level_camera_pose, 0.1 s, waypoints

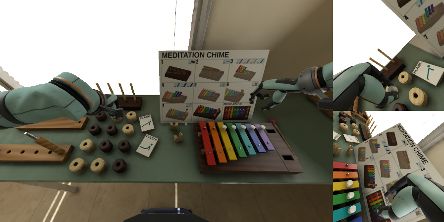R 303 281 264, 0 100 0, -57 0 82, 13, tips 13 21 105, 13 57 106, 5 37 62. L -175 327 257, -1 100 0, 6 0 -100, 3, tips 14 -28 105, 14 -51 105, 5 -37 53. Base. Head 0 34. Camera 1233, 0 77 64, 100 0 0
R576570316500600500443500582013t500500500i500500500m500500500 L456582314499600500506500400003t500500500i500500500m500500500 B500500500 E500500

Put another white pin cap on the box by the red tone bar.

R576570316500600500443500582014m500500499 L476581313500600500497500400001t501490497i501511497 B500501500
